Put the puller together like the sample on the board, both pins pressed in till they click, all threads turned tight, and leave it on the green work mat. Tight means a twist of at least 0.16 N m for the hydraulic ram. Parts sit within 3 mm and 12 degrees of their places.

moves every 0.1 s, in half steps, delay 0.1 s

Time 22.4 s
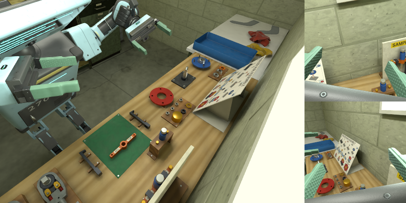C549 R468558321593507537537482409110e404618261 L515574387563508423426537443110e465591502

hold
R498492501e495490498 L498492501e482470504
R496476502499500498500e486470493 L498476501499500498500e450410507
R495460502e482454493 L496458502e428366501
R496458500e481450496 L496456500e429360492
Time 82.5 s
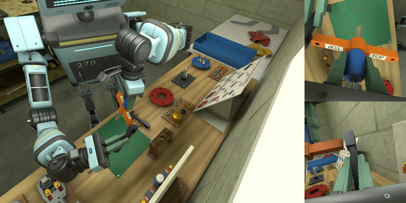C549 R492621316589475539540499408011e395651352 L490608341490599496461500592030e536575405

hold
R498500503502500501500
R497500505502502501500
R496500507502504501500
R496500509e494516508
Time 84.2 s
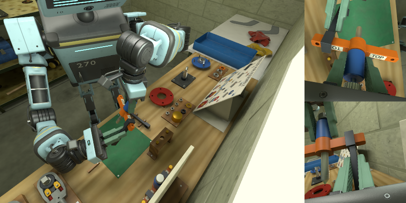C549 R489621323590476537538500407011e389657355 L491608337490599496462500592030e534575404

R497498508 L503494495
hold
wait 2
R500498500500500500513
hold
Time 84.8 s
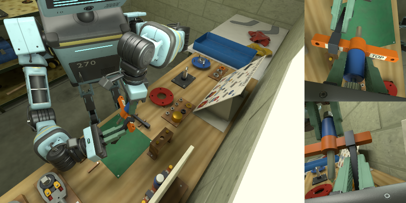C549 R489621323590476537538500408011e389658356 L492608336490599496461500592030e534575403

hold
R499500502
hold
hold
hold
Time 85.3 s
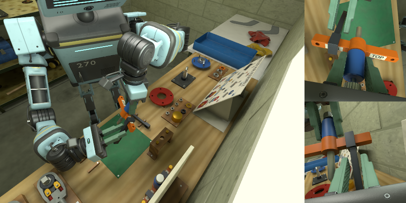C549 R489621323590476537538500407024e389658356 L492608336490599496461500592030e534576403

hold
R497500501
R494502498
R480506494499500502500
R464510485
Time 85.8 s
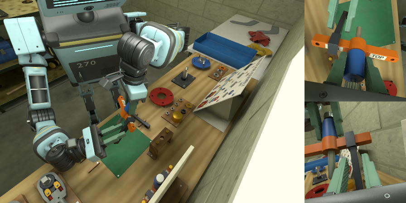C549 R487622323590477537538500408024e387658356 L492608336490599496461500592030e534576403

R460512485496502509500 L501498506499506497500
R465516488491504523500 L507502514500514493500
R478518493487506537500 L515506527501526488500
R494518498483508549500 L520512538500536483500
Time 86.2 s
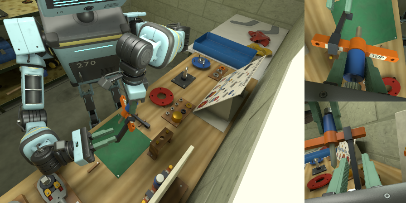C549 R480625320593494535535501406024e378655352 L493610339495600498472501596030e535576404

R503518502482510555500 L524516543501544481500
R505518503482510555500 L525514546502546479500e525484527
R514522505482508551504 L527514545500546478500e525474531
R532528507486506541500 L526514544499546477500e526484530
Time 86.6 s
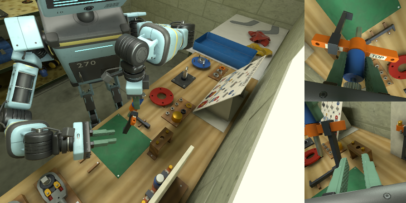C549 R481629320589536527529501404024e373641342 L499615349511599497507502600030e541573410

R555534511490506532500 L527518542497546479500e532496531
R575538515493504522500 L529518539494546481500e536498536
R584540516494502515500 L531518540491546482500
R585542517497502512500 L529518539489546480500
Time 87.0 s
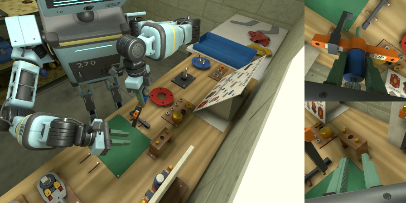C549 R496638323582553522526501403028e386636340 L506620358524596487542502591030e549574418

R578538517496502509500 L526514537487544479500
R566540516 L525516534489542480500
R550532512499502502500 L521512529491536484500
R533522508 L514508522495524489500
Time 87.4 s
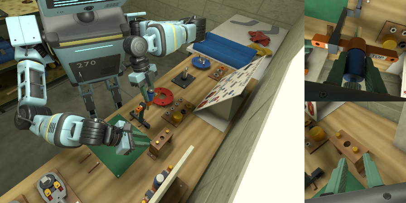C549 R511647326579558521525500403028e399635343 L511625365530590470569501572030e557576427

R517510504 L505502513497514493500
R503504502
hold
R500500500
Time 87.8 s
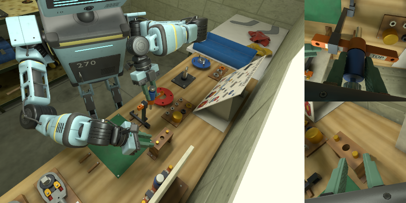C549 R513648327579558520525500403028e401635343 L512626367531589467573500568030e559577429

hold
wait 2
L499494502
R497498501
hold
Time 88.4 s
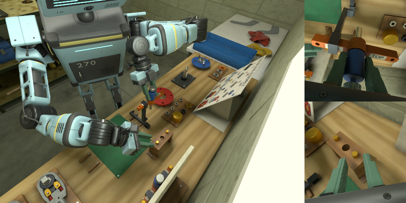C549 R513648327579558520525500403028e401635343 L512626367531589467573500568030e559577429

hold
hold
R503502502
R509506504
R520512506500498500500
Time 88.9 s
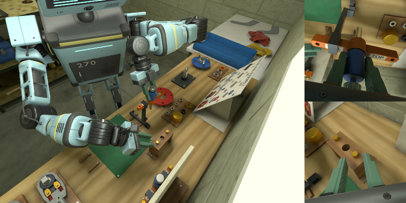C549 R514649327579558520525500403028e401635344 L512626367531589467573500568030e559577429

R526518508
R528520509
R525518510
R519512508
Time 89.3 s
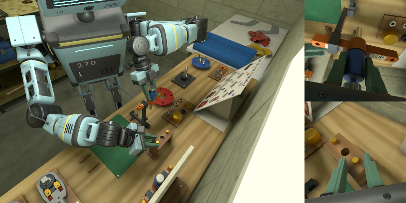C549 R520653329579558521525500403028e407636346 L512626367531589467573500568030e559577429

R511508505
R506504502
hold
hold
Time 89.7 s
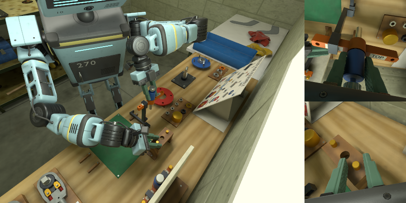C549 R522654329579558521525500403028e408636347 L512626367531589467573500568030e559577429

R499498502500498500472
hold
hold
hold
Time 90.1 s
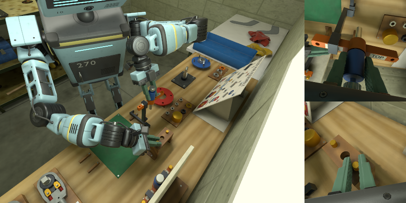C549 R522654330579558521526500403012e409635347 L512626367531589467573500568030e559577429

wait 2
R500494500
R499484502
R495464504
R490448510500496500500
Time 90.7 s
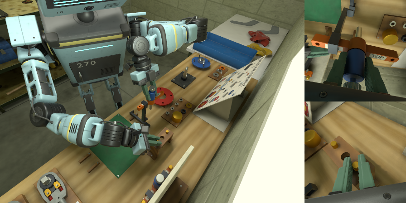C549 R522652330579558521526500403012e408634346 L512626367531589467573500568030e559577429

R479436524500488500500
R465434534500480500500
R454436546499472502500e483486489
R447438553499468502500
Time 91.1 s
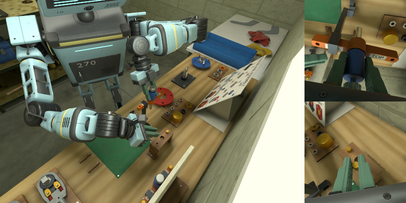C549 R516638335576558530536500407012e405630343 L512626367531589467573500568030e559577429

R445440557501466503500
R443442556501466503500
R447444553501468503500
R455454552502472501500
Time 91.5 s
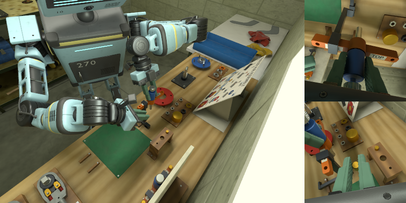C549 R504625347566559547558500418012e402626340 L512626367531589467573500568030e559577429

R476472546500480500500
R496492538500486500500
R508504527
R512510515
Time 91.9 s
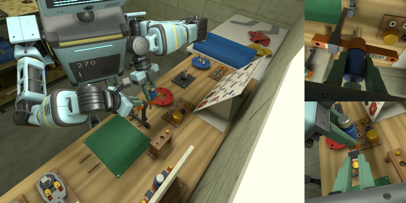C549 R500620356558559556569501427012e403625340 L512626367531589467573500568030e559577429

R507506507
hold
hold
R499502502499500502500
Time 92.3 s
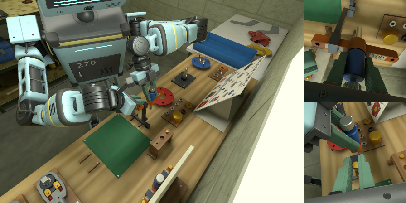C549 R502621358558559556569501427012e404626341 L512626367531589467573500568030e559577429

R499504502
R499506502496500502500
R500510500
R500512500
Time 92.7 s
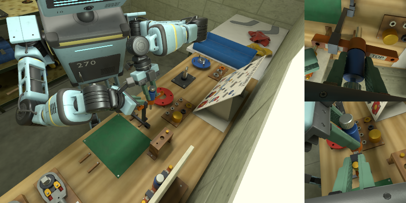C549 R502622358557561555569500427012e404625341 L512626367531589467573500568030e559577429

R498516499
R498516499
R500514500 L500494500497500501500
R500512500
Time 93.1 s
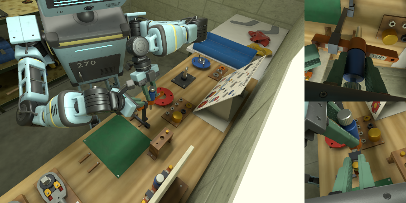C549 R502625358558560555569500427012e403627341 L512626367531589468573499568030e559577429

hold
L497488501
hold
R497506501
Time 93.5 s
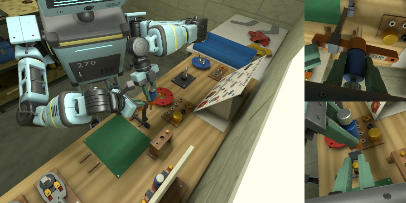C549 R502625358558560555569500427012e403627341 L513626367531589468573498568030e559577429

R497504501
R499502502499500502540
R499498502499500502540
R499496502501500503540
R499496502511504505529
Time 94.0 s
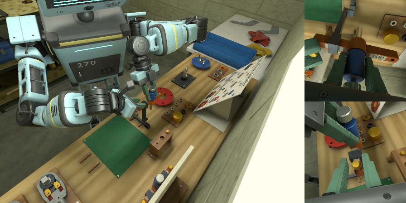C549 R502625358558561554568500427038e403627341 L512625367531589467573500568030e559577430

R497502501522508510500
R496508502539514517500
R495510504555520523500
R496512502566522528500
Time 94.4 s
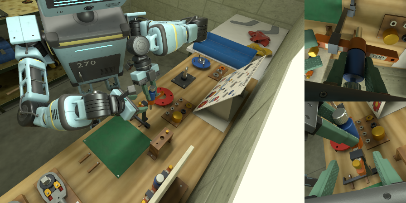C549 R501626358557553563561524425060e403631342 L512625367531589467573500568030e559577429

R499510502569524530500
R501510503569524530500
R502508501567524529500
R502504501569524530500
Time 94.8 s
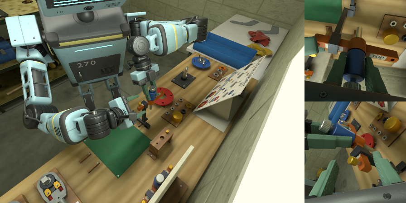C549 R501628358560530574537572442060e401639346 L512626367531589467573500568030e559577429

R503504499569524530500
R504504501565522529500
R504504501560520526500
R503504499545516519500e484536520
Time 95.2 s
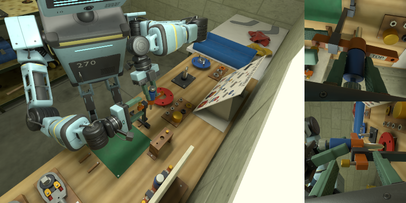C549 R502629358569506572510598482060e396648350 L512626367531589467573500568030e559577429

R501504498530512513460
R500502500514506507460
R500504500503502502460
R500512500500500500460
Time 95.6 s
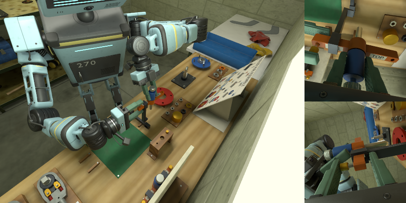C549 R502630358574499567501600501036e395652352 L512626367531589468573499568030e559577429

R500508500500500500467
R499506502
hold
hold
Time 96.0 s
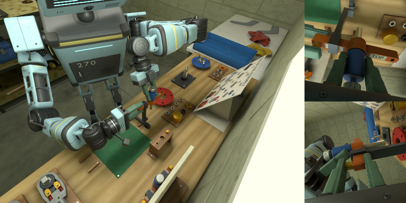C549 R502631358574498567501600502030e395652352 L512626367531590468573499568030e559577429

hold
R500506500
R500506500500498500515
R500504500
R497500501497500501500
R499496502
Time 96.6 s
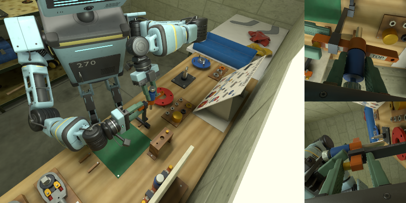C549 R502631358574498568501600502045e395652352 L512625367531589467573500568030e559577429

hold
hold
hold
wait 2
R487500491
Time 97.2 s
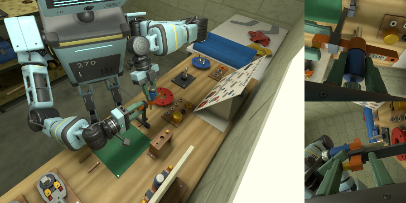C549 R502631358574499567501600501045e395652352 L512626367531589467573500568030e559577429

R476500479
R463506470496502502500 L501494503500496500500
R456514468488506504487 L504494505499490502500
R466528482477508509500 L509494511501474506500
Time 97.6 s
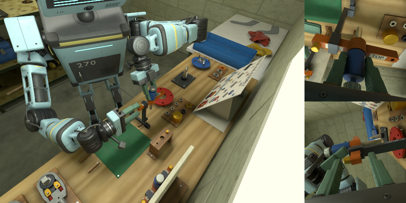C549 R496632353575501566500600498043e388651350 L513626367531589468572500570030e559577429

R479540498467512514500 L517494521504454508500e497494498
R489544509458516515500 L526494530505436511500e497492501
R491548513454516517500 L530494535504422512500e499478512
R493550514456516518500 L530494537503418514500e501472520
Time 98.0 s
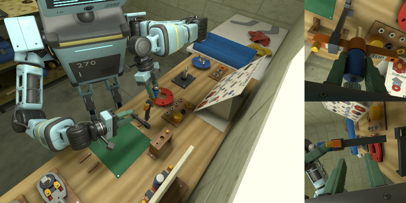C549 R492641353579526555489595472032e378649347 L517626372535593484539501592030e558575430

R493550514456518518500 L530494537501416513500e507486522
R493546514454518517500 L529494539498416513500e513496528
R493544517454516517500 L529494539497416512500e519500537
R494534523456516518500 L529494539495416511500e522508542
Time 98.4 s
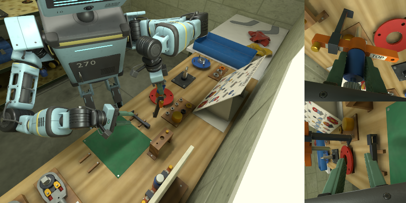C549 R490651356580552532471578444032e373645344 L524625380528596506475501597030e561574436

R494522530456518518500 L526494540492418512500e524508550
R495514535454518517500 L526496540490418510500e523510555
R496506541454518517500 L525494539490416508500e523510559
R498504542454518517500 L525494539488416507500e521512562
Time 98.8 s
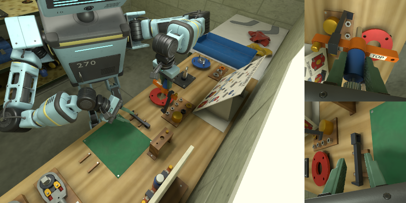C549 R489656364573568501454551427032e380642343 L531626389513598514422501563030e566576448

R498502542455518516500e581498509 L523494537487416505500e517510567
R497502544455518516500 L523496537488416504500e514512565
R496502541457516517500e596476512 L521494536489418502500e511514566
R503506528464514514500e585458507 L521494533487418498500
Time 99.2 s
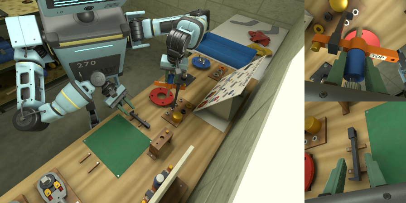C549 R489657373563571469440518422032e399639345 L536626398501600509400501503030e570579463

R513518513473510511500e567456504 L519494532488416497500
R523530494484506506500e543456498 L519494530489420495500
R529538479493502503500e523458491 L516494526489426495500
R525532478e510468492 L512494518492444494500
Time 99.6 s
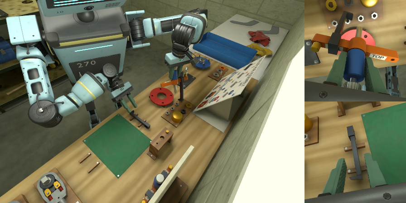C549 R492662375556568452434500424032e409630345 L540626405501600501417501444030e571583475

R516520484e505482496 L508494513495464497500
R507508493e501492498 L503494507498482499500
R501504498
R500500500500500500500 L500494500499500497500
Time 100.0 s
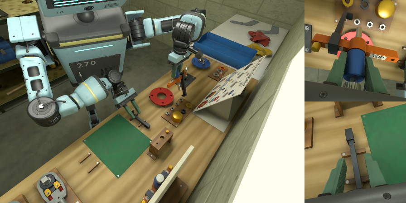C549 R496666372555568452435500424032e410627344 L542626407502600498433500426030e571584478

L500494500
hold
hold
R503506499
